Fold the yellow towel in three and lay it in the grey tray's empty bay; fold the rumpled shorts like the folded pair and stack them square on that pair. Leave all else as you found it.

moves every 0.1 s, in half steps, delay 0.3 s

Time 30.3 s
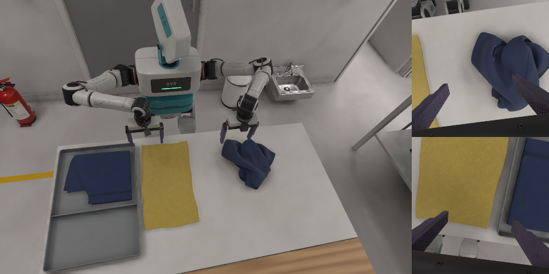C556 R456766408500600500402500479128e384709428 L562754414500600500598500521128e589699483

hold
R496496499
R488492496
R474482488497500500500
R459470481496500499500
R444460478494500498500
R435456473494500498500
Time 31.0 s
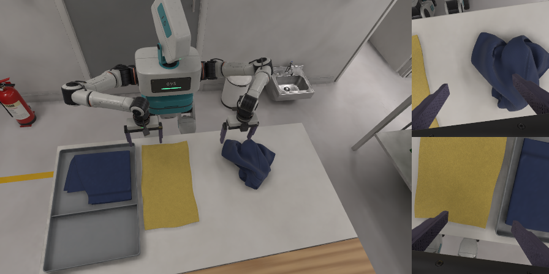C556 R453764407500600499402500479128e382709429 L562754414500600500598500521128e589699483

R431452472493500500500
R431450472494500501500e465494529
R431450472494500501500e470490530
R432452471493500500500e472484534
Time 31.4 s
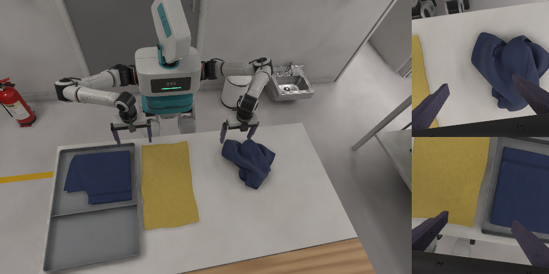C556 R440754402502600495402501479128e373710434 L562754414500600500598501521128e589699483

R430452469493500500500e474486531
R429450471493500500500e479482531
R431450472493500500500e483484529
R431450472493500500500e487490520
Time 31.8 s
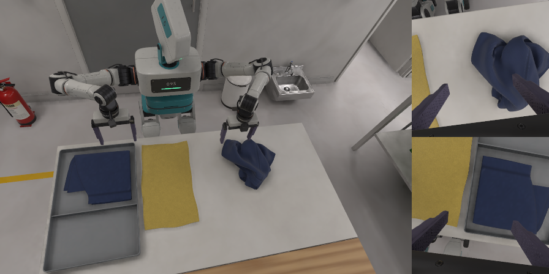C556 R427745396502600490402500479128e368708439 L562754414500600500598501521128e589699483

R435456473494500501500e492492514
R444460475494500501500e495486516
R456468482e498484516
R471480488497502500500
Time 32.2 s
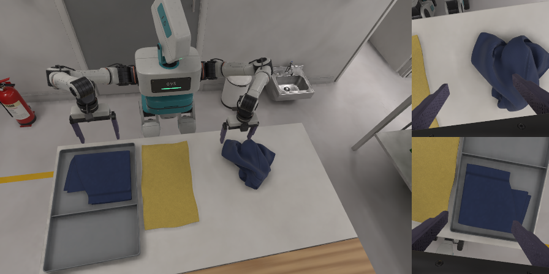C556 R410733389504599486402501478128e363704446 L562754414500600500598500521128e589699483

R485490493
hold
hold
hold
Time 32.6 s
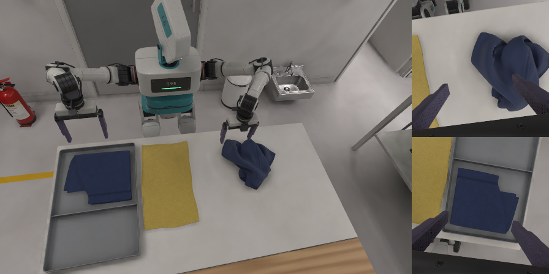C556 R403728386504599484402500479128e363702448 L562754414500600500598500521128e589699483

hold
R506502502500502500500 L493500502500496500500
R512504507501508498492 L484500505500492500492
R521510516502516497500 L468500509502484501500
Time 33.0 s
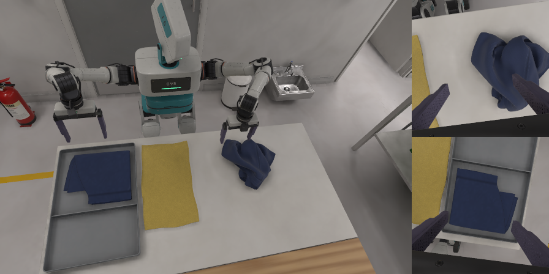C556 R403728386504599483402500479128e363702448 L562754414500600500598500521128e589699483

R529514522504522498483e501492506 L453502512500478503483
R535520527505528496500e502490507 L442504516500472503500
R540524530508532496490 L438506518500468503483
R540530530508534496500 L438510518502466501500
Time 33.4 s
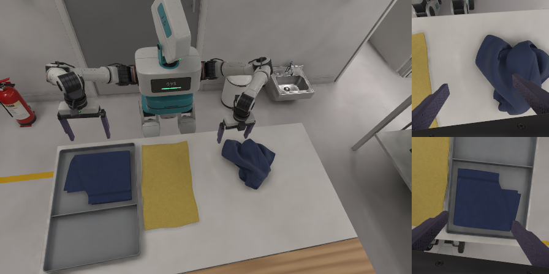C556 R407730389503599485401501490113e363702449 L555755415499600500595501532120e588698483

R541534529506534495491 L439512517500466503492
R540536530506534495500 L442514516502466504500e482482497
R540538530508534496492 L444514518502466504492
R538542529508534496500 L445516516500466503500
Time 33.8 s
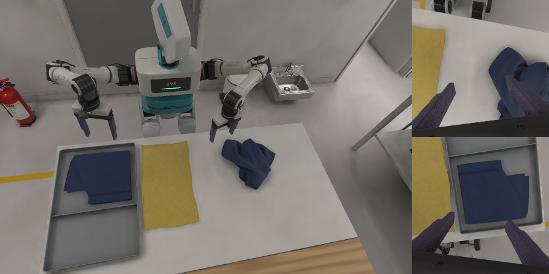C556 R416736396502599489401504515094e364701449 L542757419498600500584502555095e585695482

R538546529506534495492 L448520516500466503491
R537548528506534495500e500500500 L449522517502466504500
R537548528506534495491 L451522515502466504492
R537550528506534495500 L452524514500466503500
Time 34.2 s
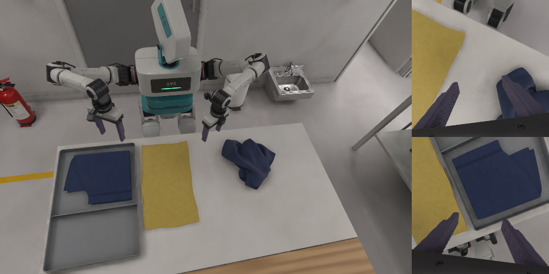C556 R424745402503600493409505540078e364702448 L530760423496600500567503575078e581691480

R535552527508534496492 L455526513500466503491e476484495
R535554527508534496500 L456528514500466503500
R535554527506534495492 L459528514500466503492
R532556527506534495500 L460530512502466504500
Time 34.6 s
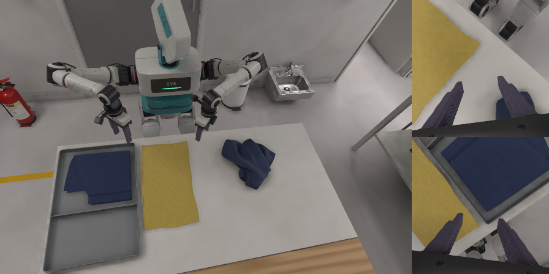C556 R432756408504600497422505562061e365702446 L519766426494600500545503589061e576688479

R532558524506534495493e504504491 L462532511502466504493
R532560524506534495500e507502490 L463536512502466504500
R532562524505534496494e510502487 L466542512500466503494
R529570525504534498500e513506483 L469556511502466501500
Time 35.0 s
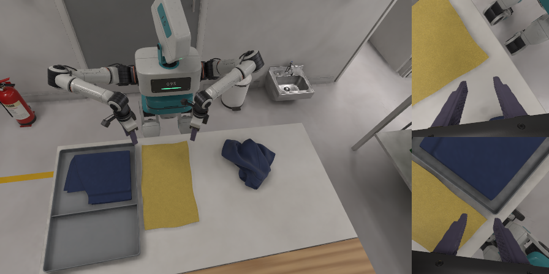C556 R439769414507600501441503581046e366703444 L511772429492600499521503598046e571686476

R527576523504534498495e515508481 L472566511503466502496
R525572519504530498500 L474568511502468504500
R521564516501526498500 L480560507500474503500
R514546511501518498500 L486544505500482503500e474500485
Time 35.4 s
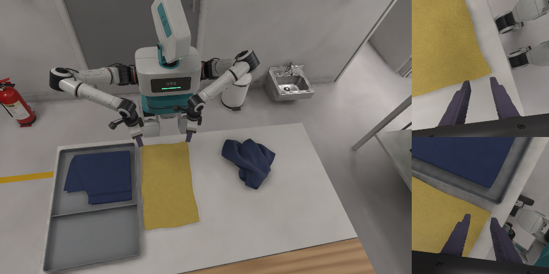C556 R446784419509600502464501593035e369704440 L503784431491600498495501600036e564685472

R508528509501512498500 L492528504502488501500
R504512505
L500502500500498500497
L500500500499500502497
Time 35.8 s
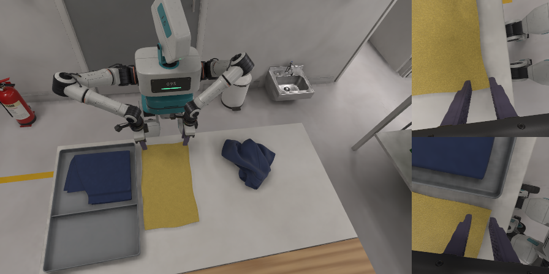C556 R449794422510600502478500598035e372706437 L500794433490599498479500598036e558685468

hold
hold
hold
hold
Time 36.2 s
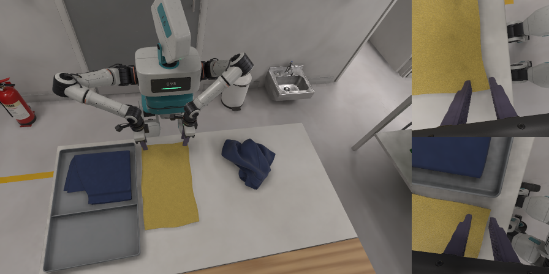C556 R449795422510599502478500598035e372706437 L500795433489599498479500598033e559685469

R500510497 L501508498
R499518494 L501518496
R499522494500502500500 L502522494501500498500
R500520497 L502520494
R500514500 L501512498
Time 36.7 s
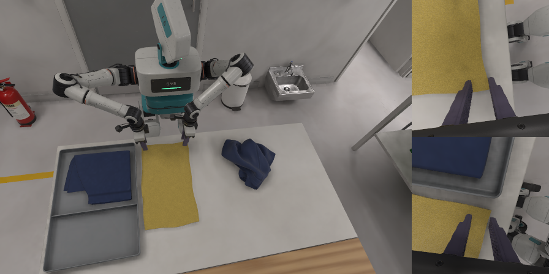C556 R449797422510600502478500598035e373707436 L500797432489599498479500598033e558686468

L500504500
R500500500
hold
hold
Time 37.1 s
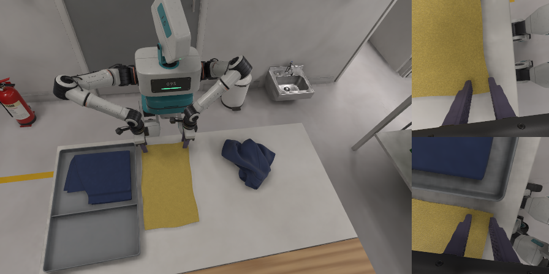C556 R449800422510599502479500598035e373708435 L501799432490599498479500598033e557687466

R500502500 L500502500
R500504500 L500506500
R500506500 L500508500
R500506500500500500497 L500506500
R500506500 L502504501
R500506500 L502504501
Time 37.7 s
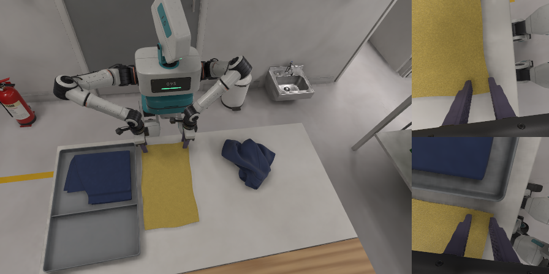C556 R449800421510599502479500598035e373708435 L500800432490599498479500598033e557687465

L500504500
hold
R499506502
hold
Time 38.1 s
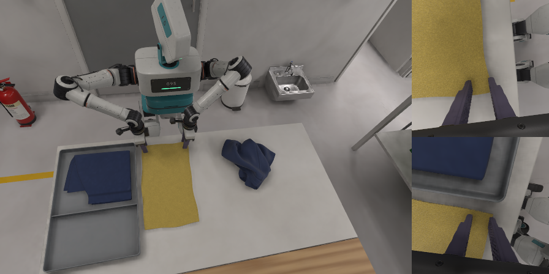C556 R449801421510599502479500598033e373708435 L500801432490599498479500598033e557687465

hold
R500506500501500498494 L500506500500500500494
L500504500
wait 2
R499504502
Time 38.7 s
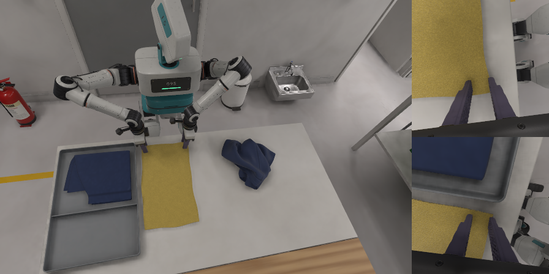C556 R449801421511599501479501598029e373709435 L500801432490599497479500598032e557687465

hold
R499506502502500501494 L502506501502500501494
hold
L502504501
hold
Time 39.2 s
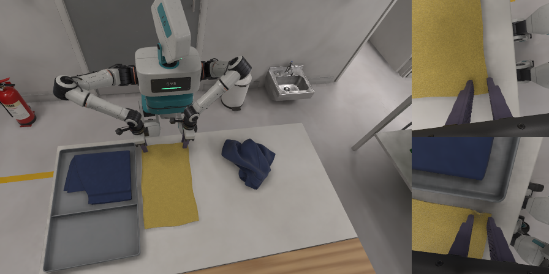C556 R449801421510599502479501598021e373709435 L500801432490599498479500598021e557687465

R500506500502500501495 L502506501501500498494
hold
hold
R497506500501500498500
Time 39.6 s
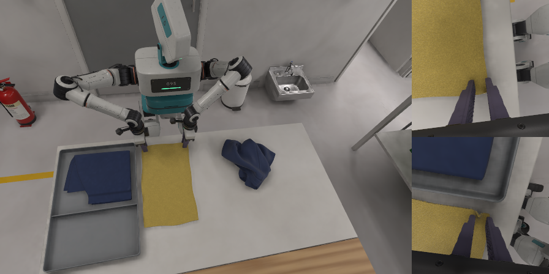C556 R449801421510599502479500598017e373708435 L500801432490599498479500598016e557687465

R497506500501500498493 L502506501500500500494
hold
hold
L502504501
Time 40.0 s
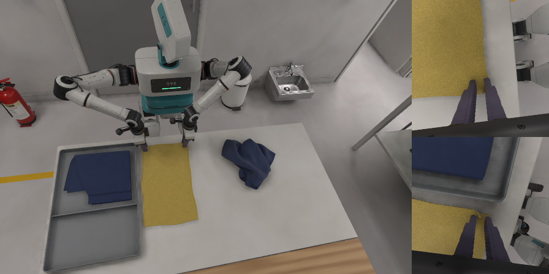C556 R449801421511599502479500598011e373709435 L500801432490599497479500598012e557687465

R499506502502500501496 L502504501503500500495
hold
hold
L502506501500500500500
R499508502500500500495
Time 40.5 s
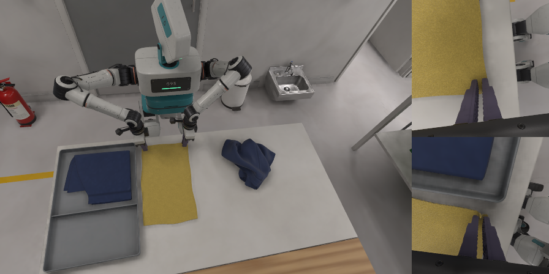C556 R449801421511599502479500598009e373709435 L500800432490599498479500598009e557688465

R499508502500500500495 L502504501
hold
R497506500
hold
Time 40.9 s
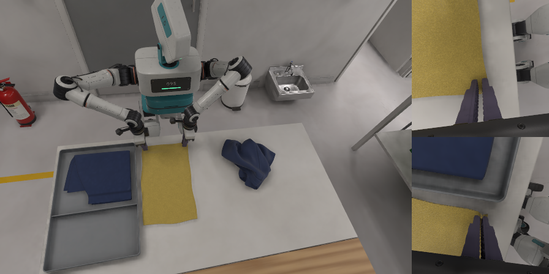C556 R449801421511599501479501598004e373709435 L500800432490599498479500598009e557687465

R497506500502500501490 L503506500
hold
R497508500
hold
L502504501
hold
R497506500 L503506500
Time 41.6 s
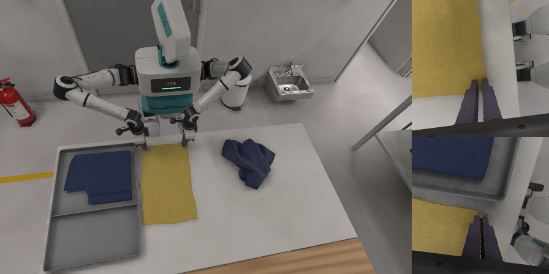C556 R449801421511599502479501598003e373709435 L500800432490599498479500598008e557688465

hold
hold
hold
R497508500 L503504500
hold
hold
R497506500
hold
hold
R497508500
hold
L503506500
R497506500
hold
hold
R497508500 L503504500
hold
hold
R497506500
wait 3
R497508500
hold
hold
L502506501
R497506500
hold
hold
L503504500
R497508500
L503506500
hold
R497506500
hold
R497508500
hold
hold
R497506500
hold
hold
R497508500
hold
hold
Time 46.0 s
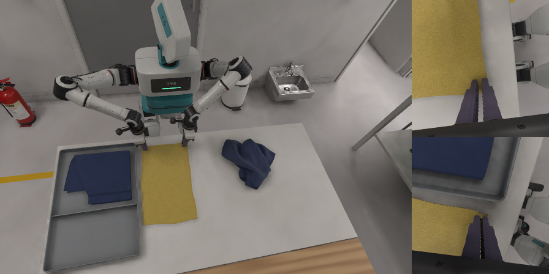C556 R449801421511599502479501598003e373709435 L500800432490599498479500598008e557688465

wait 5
R497504500 L502500501
R497498500 L502496501
R498488503 L502488501
R498478503 L502480501
R499472502 L502472501
R498470499502500501500 L502470501500500500495
R497470500 L502470501
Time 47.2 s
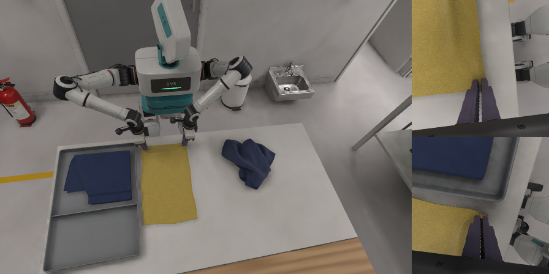C556 R449799422511599502479500598003e372708436 L500798432490599498479500598005e558687467

R499474502 L500474503
R499480502 L499482502
R500488500 L500490500
L501494498
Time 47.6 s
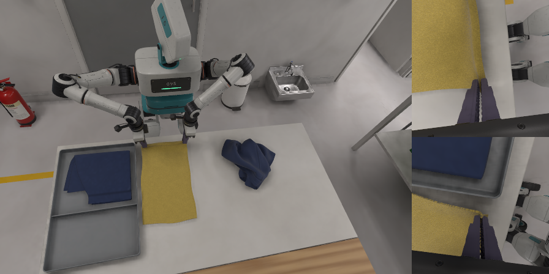C556 R449792422510599503479499598003e371707438 L501792432489599498479500598004e560685470

hold
R498500499
hold
hold
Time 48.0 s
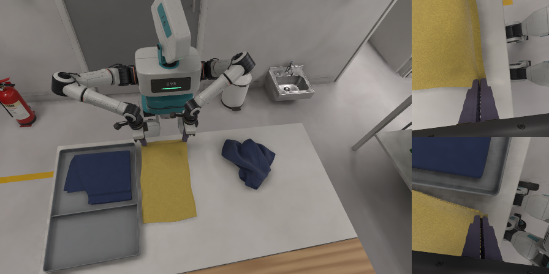C556 R449790422510599503479499598003e371706438 L500790432490599498479500598003e561685470

R499494502 L500494503
R499486502 L500486503
R500470503499500502500 L500470503
R500456503e500478513 L500458503
R499446504e501476516 L499446504500498497500
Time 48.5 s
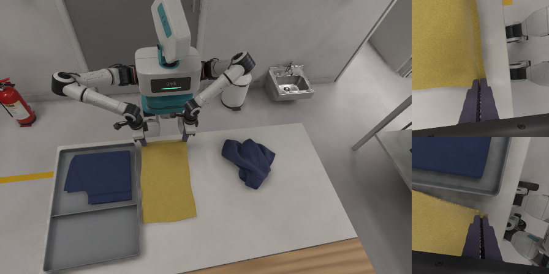C556 R449789422510599503479499598003e370706438 L500789432489599498479500598003e561684471

R499440504e498480516 L499440504
R499436504e499480517 L498438506500500500500
R499436504 L498438506
R499438504 L499436504e501484526
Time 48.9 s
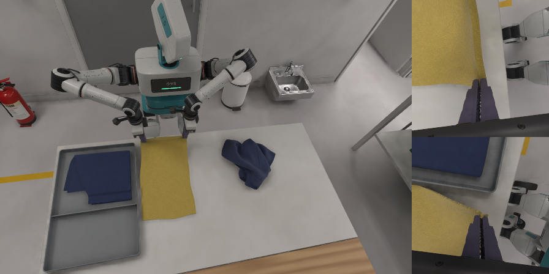C556 R449779423510599502479500598003e370701442 L500779433490600498478500598003e562681476

R499438504 L499438504
R499436504 L496438505
R499438504 L499438504
R499444504 L499444504
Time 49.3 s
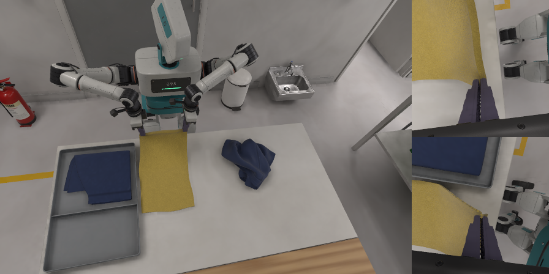C556 R449765424510599502479500598003e370697445 L500765434490599497479500598003e564678481

R500452503e507480510 L499452504
R500466500e507482510 L499466502
R499480502 L500480500
R500492500 L500492500
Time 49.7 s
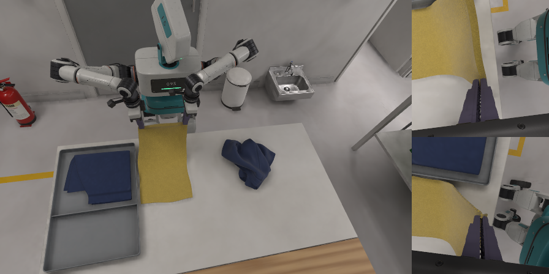C556 R448752425510599502479500598003e371694447 L500752435490599498479500598003e564676485

hold
R500500500
hold
hold
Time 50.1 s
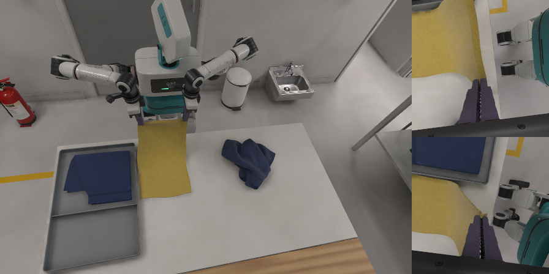C556 R448748425510599502479500598003e372692448 L499748435490599498479500598003e563676485

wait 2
R497506500 L500506500
R497512500502500501500 L497514500503500500500
R493524500506500502500 L494524498506500499500e493502487
R491534498509502502500 L492534497509502502500e492506481
R490544497509502502500 L491542496510502503500
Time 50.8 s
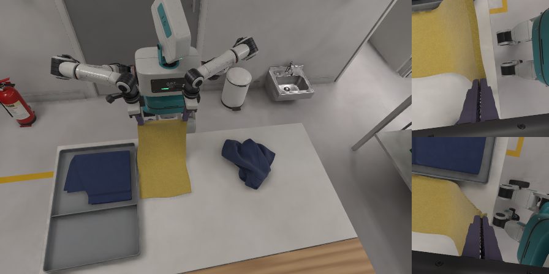C556 R448749425510600502479500598003e372693448 L499749435490599498479500598003e563676484

R490546497510502503500 L491546496510502503500
R492546497512502501500 L492548494510502503500
R494546495512502501500 L494546491510504503500
R495546494513502503500 L497544488513502503500
